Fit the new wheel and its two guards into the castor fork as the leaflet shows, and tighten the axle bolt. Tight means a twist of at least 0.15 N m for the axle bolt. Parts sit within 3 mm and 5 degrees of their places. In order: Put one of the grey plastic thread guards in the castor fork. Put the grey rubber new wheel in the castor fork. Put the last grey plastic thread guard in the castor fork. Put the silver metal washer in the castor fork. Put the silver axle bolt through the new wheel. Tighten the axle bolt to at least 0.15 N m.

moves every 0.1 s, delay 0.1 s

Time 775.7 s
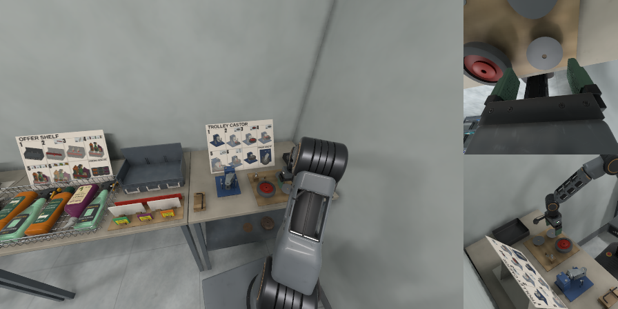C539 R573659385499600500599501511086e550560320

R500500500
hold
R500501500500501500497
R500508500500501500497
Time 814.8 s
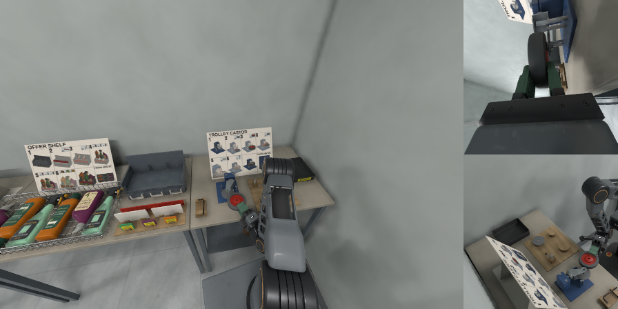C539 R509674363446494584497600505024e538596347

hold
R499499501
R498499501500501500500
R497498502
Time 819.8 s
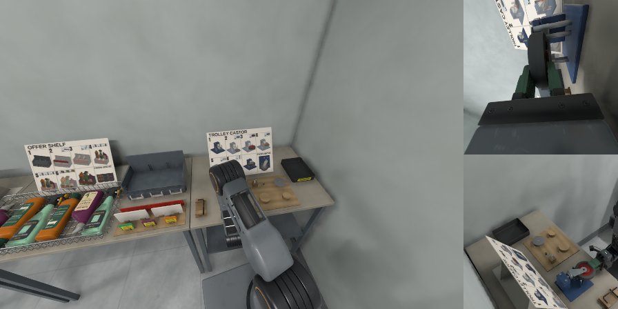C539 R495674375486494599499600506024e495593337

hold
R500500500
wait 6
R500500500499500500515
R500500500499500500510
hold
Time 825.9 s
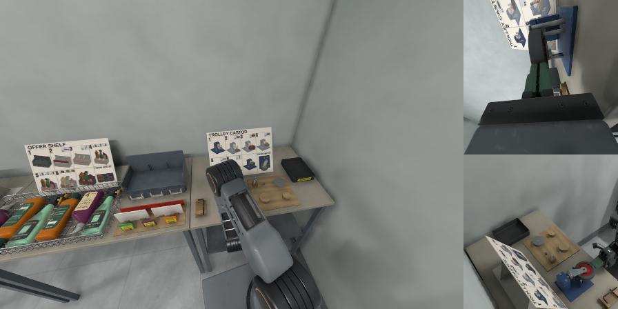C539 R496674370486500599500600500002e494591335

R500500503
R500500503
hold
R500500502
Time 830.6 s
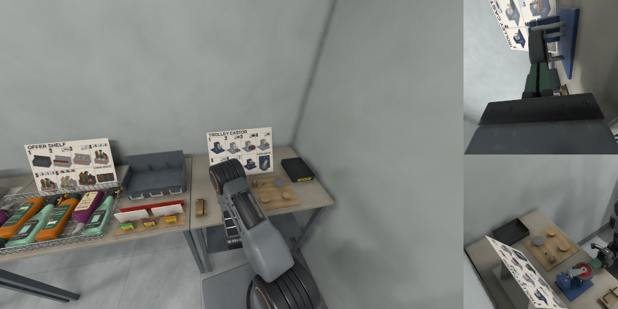C539 R496674372485502599501600499002e497590336

R502500493495493493500
R502499495494494493500
R502499496494494493500
R503498498494495492500
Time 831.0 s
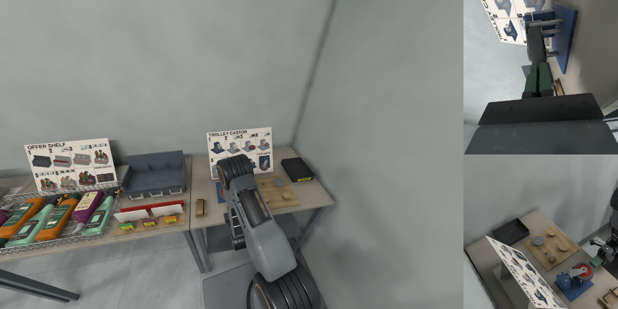C539 R497674369475511596512599492002e502586337

R503498499494497491500
R503498500493497490500
R502498500492497490500
R503496500492497489500
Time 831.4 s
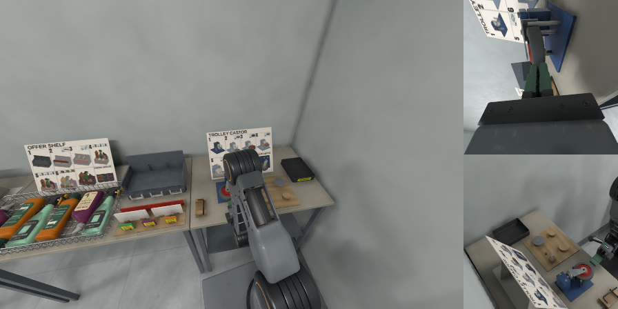C539 R498674368472522594523596485002e507578335

R504495500492496488500
R504495500491496488500
R505495501491496488500
R504495501491496488500
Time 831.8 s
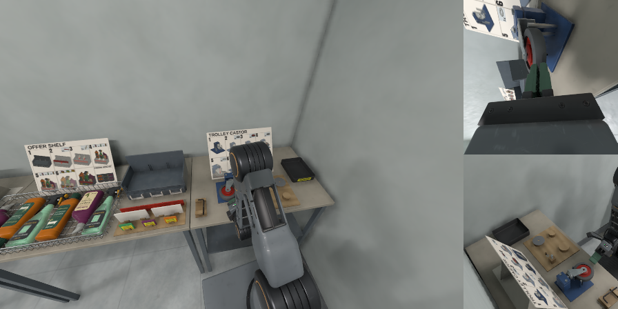C539 R500672368473539588543587474002e512567328

R505495501491496488500
R505495500491496488500
R505494500491495488500
R505494500491495489500
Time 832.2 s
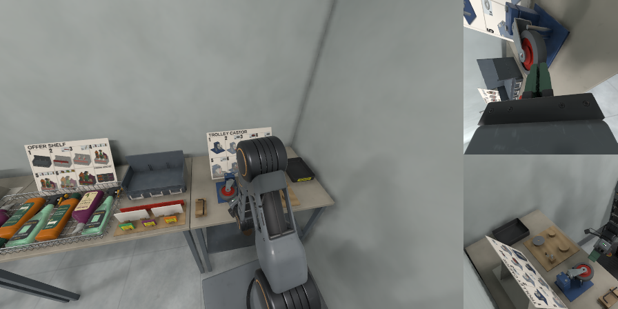C539 R502670369476555580559574467002e516558320

R505494501491495490500
R504494502491495490500
R504494503491495490500
R504494504491494490500
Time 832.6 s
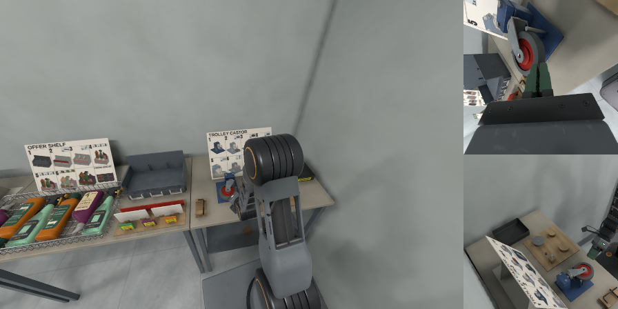C539 R504667369480568570573558464002e520551311

R504494504490494491500
R504494504490493491500
R504494504491493491500
R504494505491493491500
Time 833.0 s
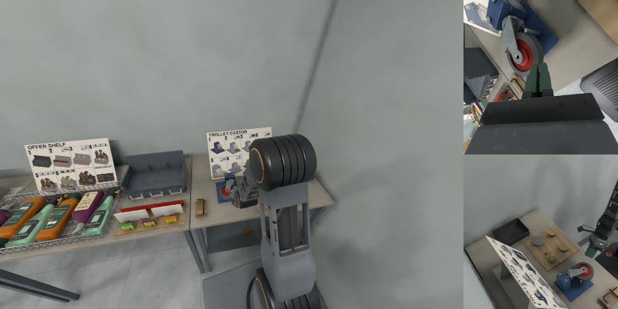C539 R505665371485580558583542464002e522548306

R504495506490493492500
R504496505490492492500
R504497505490492493500
R505497505490492494500
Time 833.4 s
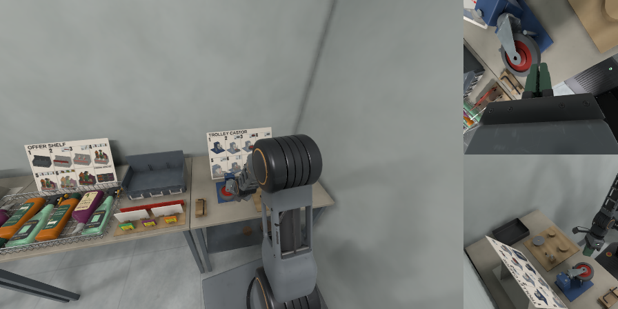C539 R507662373489589545592526469002e523547305

R505497505490492494500
R504498505490491494500
R504498506490491494500
R505498506490491495500
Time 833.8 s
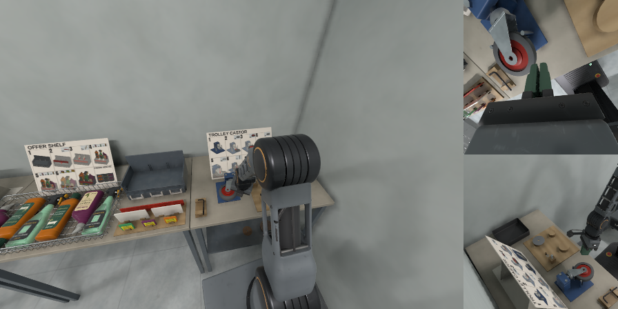C539 R509661375493595530597513479002e524549307

R505498506490491496500
R505498506489491496500
R504498507489490496500
R504499507489490497500
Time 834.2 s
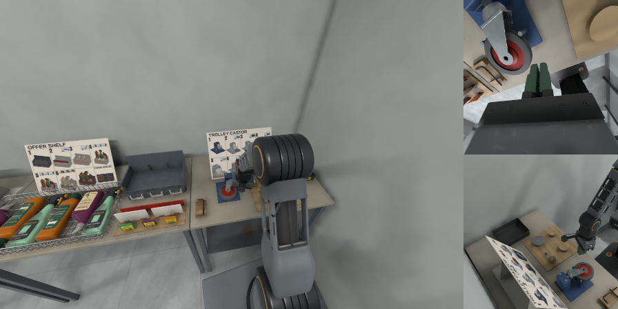C539 R511660377497599516599505489002e524551312

R504499506490491498500
R503500504494495499500
hold
hold
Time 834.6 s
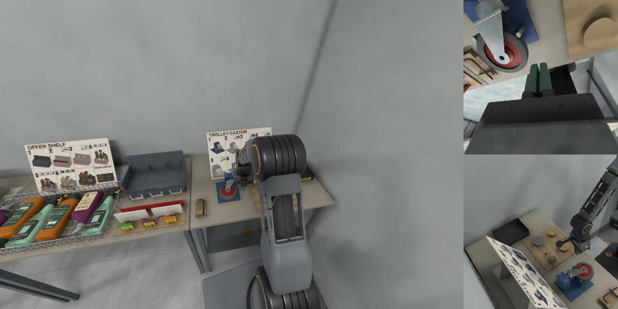C539 R513660380500600501600500503002e523554317

hold
R508500503500500500540
R516501506500499500540
R521502509500499500540
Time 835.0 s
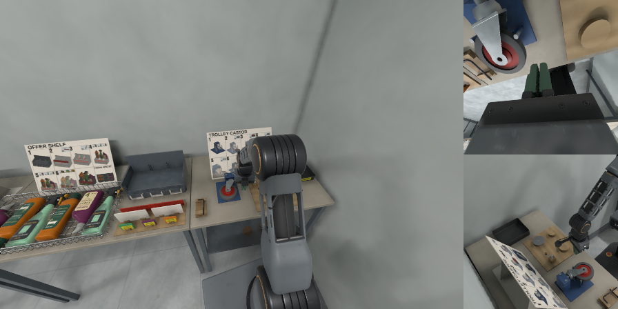C539 R515660381500600500600500503002e524555317

R523502511500499500540
R526503512500499500540
R529503514500500500540
R531505514500500499540
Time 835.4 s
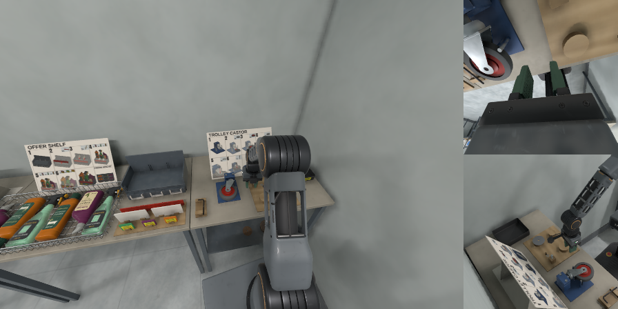C539 R526661386500600500600500505036e528557320

R532506515500499499540
R533507515500499500533
R534507516501499500500
R535508517
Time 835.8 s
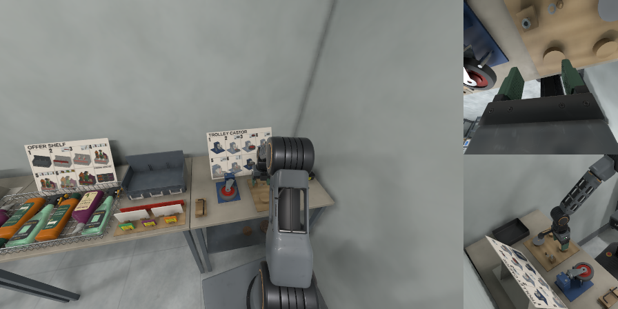C539 R539664392500600500600500506072e534561325

R535508518500499500500
R536509519500499500500
R538510520
R537511520500499499500
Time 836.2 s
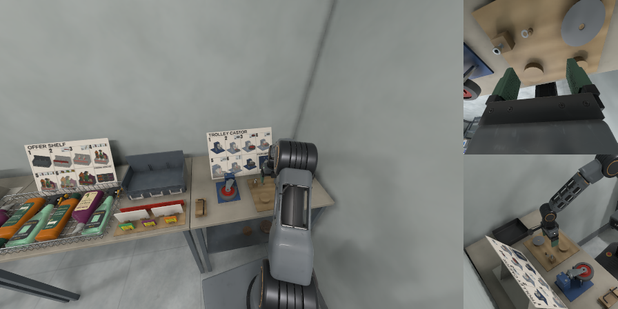C539 R553667399500600500600500507083e541568331

R534512518
R528513515501499500500
R522513511501499500500
R514513506
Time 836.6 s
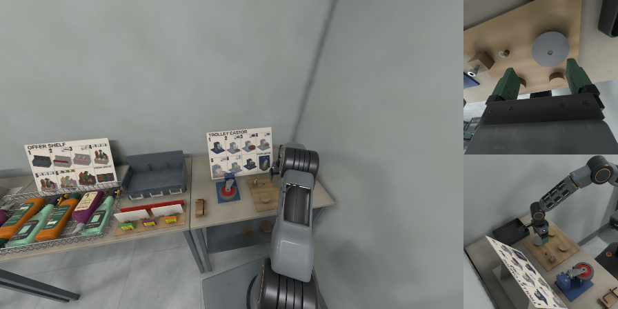C539 R568673408500600500600500509083e548579337

R509515503500499499500
R506515502
R503514501
R501508500
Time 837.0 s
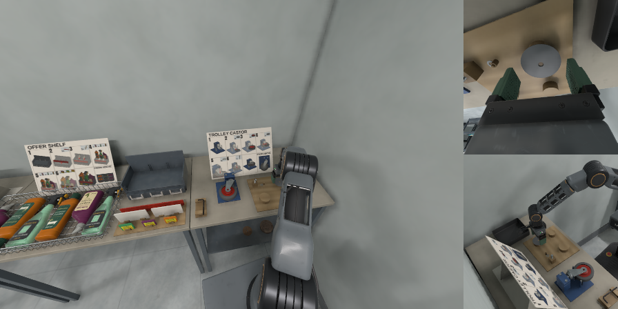C539 R572679409500600500600500510083e551585340

hold
hold
R500501500500500500497
R500503500
R500505500
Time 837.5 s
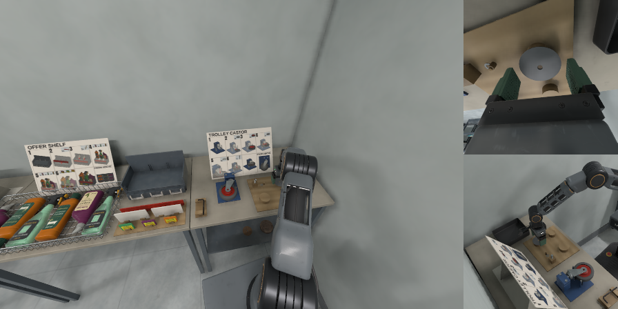C539 R572681409500600500600500510083e551586340

R500505500
R500504500
R500504500
hold
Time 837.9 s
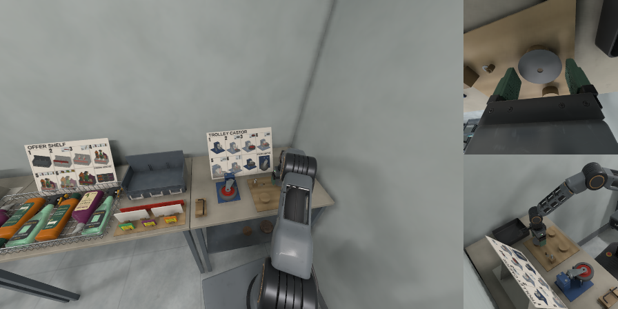C539 R572683409500600500600500510080e552587341

hold
hold
R499501500
hold
R500501500
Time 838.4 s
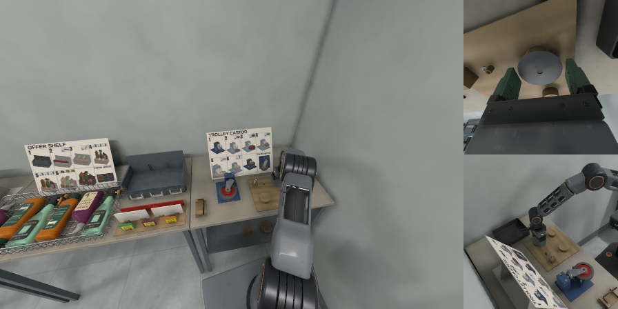C539 R572683409500600500600500510080e552588341

R500500500500500500497
hold
R500500500
R500500500500500500497
R500500500500500500497
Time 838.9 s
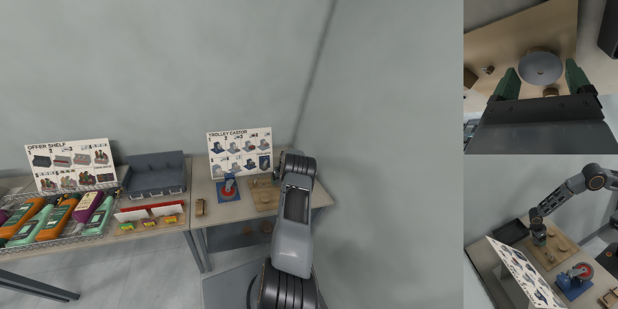C539 R572684409500600500600500510078e552588341

R500500500500500500497
R500500500500500500497
R500500500500500500497
R500500500500500500497
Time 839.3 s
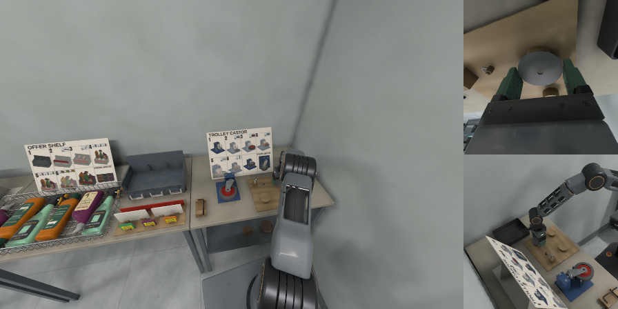C539 R572684409500600500600500510072e552588341

R500500500500500500497
R500500500500500500497
R500500500500500500497
R500500500500500500497
R500500500500500500497
R500500500500500500497
R500500500500500500497
R500500500500500500497
R500500500500500500497
R500497500500500500497
R500494500500500500497
R500492500500500500497
R500493500500500500497
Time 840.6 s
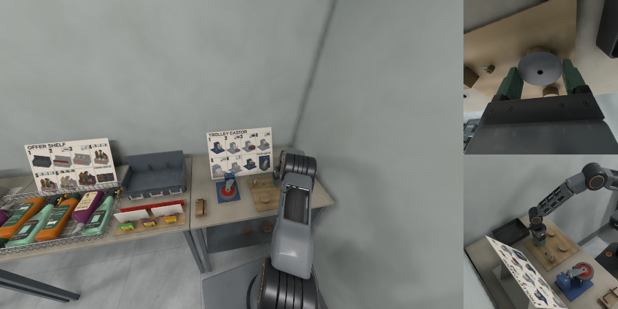C539 R572682409500600500600500510071e552587341

R500496500500500500497
R500499500500500500497
R500500500500500500497
R500500500500500500497
R500500500500500500497
R500500500500500500497
R499499499500500500497
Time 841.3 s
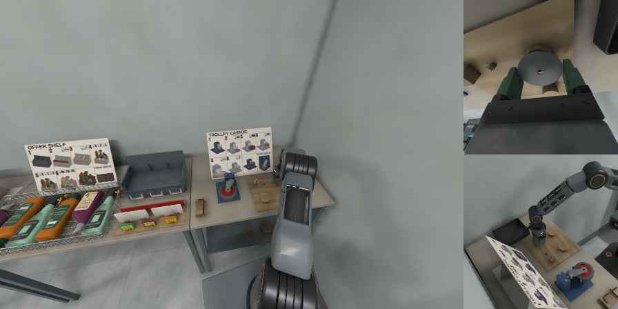C539 R572681409500600500600500510071e551586340

R496496497500500500497
R493493495500500500497
R490491493500500500497
R489489492500500500497
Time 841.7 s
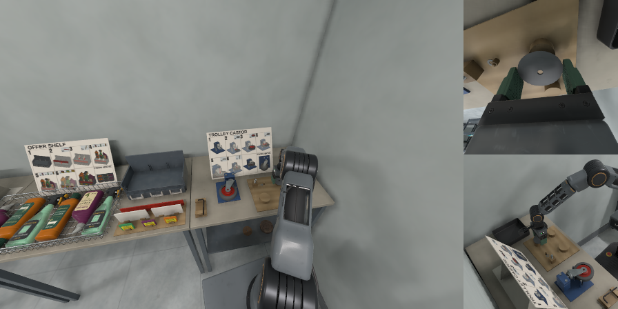C539 R570679408500600500600500510071e551584339

R487489491500500500497
R485490490500500500497
R482491488500500501497
R480491487500500501497
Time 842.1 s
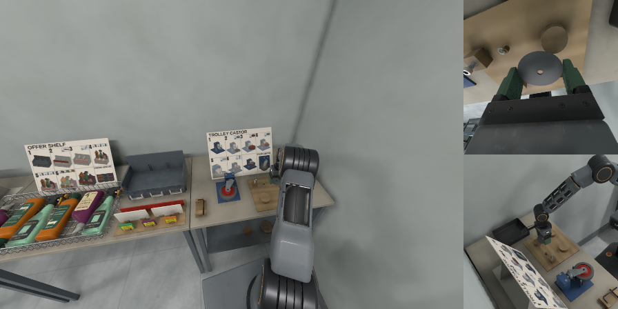C539 R564674404500600500600500510071e547577336

R478492486
R476494485500500500497
R472495483499500500497
R469495481
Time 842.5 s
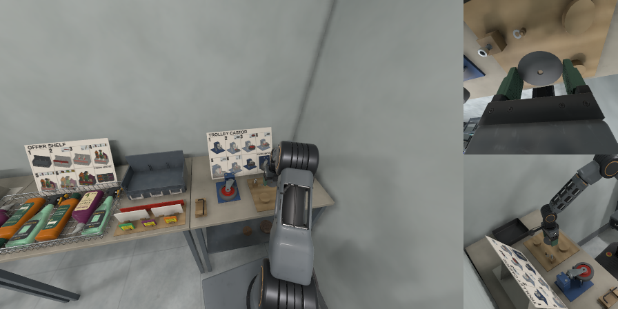C539 R554671397500600501600500510071e543569332

R466495481500499500497
R465495480500499500497
R464495480
R465496481
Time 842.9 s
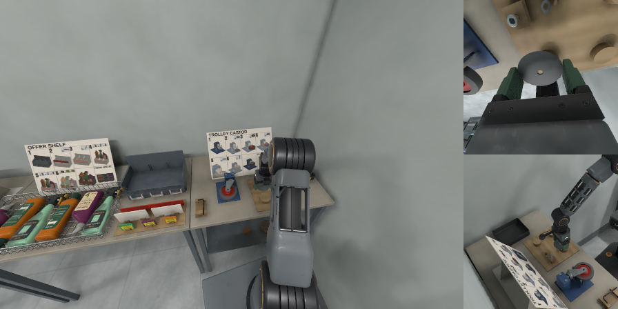C539 R539669388500600500599500510071e536563327

R466498483500500500497
R466499484500500500497
R467500485500500501497
R467500487500500501497
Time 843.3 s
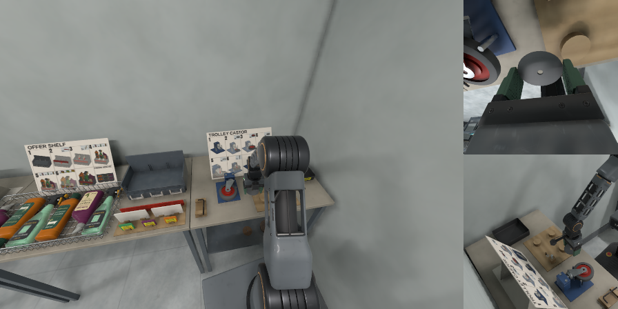C539 R527668382501600500599499510071e529558322

R468500488499500500497
R468501488499500500497
R470501489
R473500489
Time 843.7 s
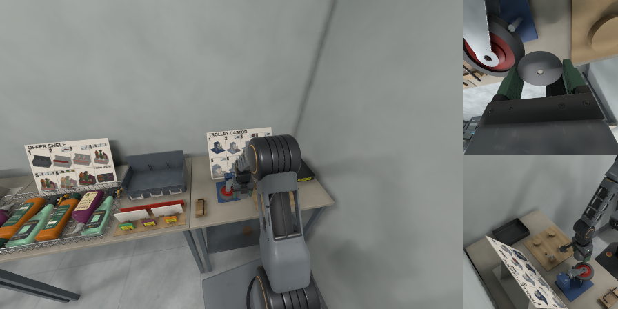C539 R511669375501600500599499510071e523556319

R476500491
R479501493
R482501494
R485502495
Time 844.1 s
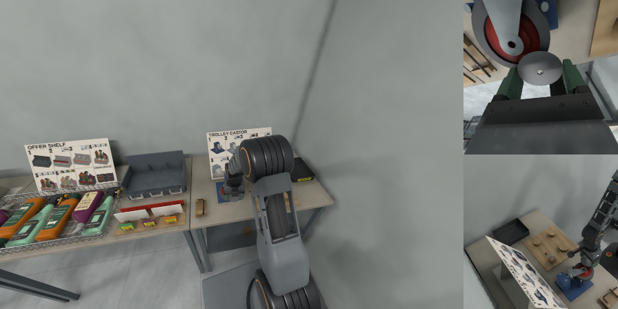C539 R501669371500600500599500510071e518556317

R489502496
R491503497
R493503498
R495503499
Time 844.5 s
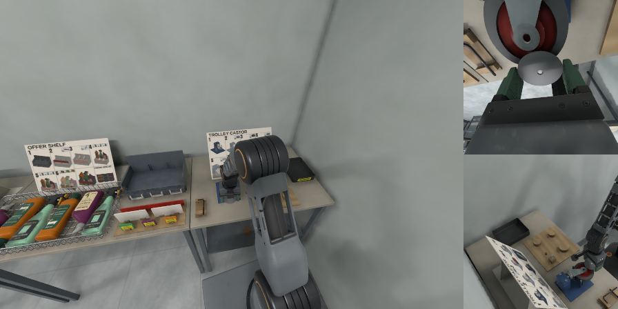C539 R496670370500600500599500510071e515556317

R498502499
hold
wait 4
R499501501
hold
